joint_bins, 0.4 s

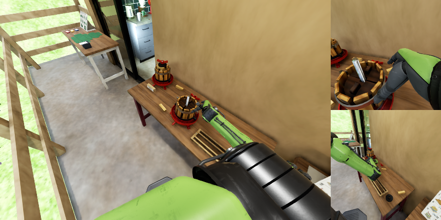R joints -11 44 103 -52 104, 493 -444 226, 56 15 -81, 36 -93 8, 70, tips 15 -12 123, 15 105 124, 6 43 74, -10 40 66. Torso joints 883. Base. Head -23 53. Camera 119 -29 850, 56 -24 -80, -39 -92 0

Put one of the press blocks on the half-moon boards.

132 127 130 126 143 190 128 128 128 128 128 128 128 128 128 128 128 128 128 128 128 128 128 128
